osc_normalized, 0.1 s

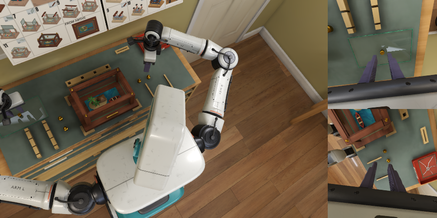R 477 -218 207, 0 0 -100, 88 -48 0, 33. L 545 391 79, 16 1 -99, -8 100 0, 32. Base. Camera -20 146 1237, 24 -30 -92, -45 -87 17

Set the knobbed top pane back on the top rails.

[0.034, -0.071, -0.039, -0.006, -0.012, 0.306, 0.48, 0.000, 0.000, 0.000, 0.000, 0.000, 0.000, 0.50, 0.000, 0.000, 0.000]
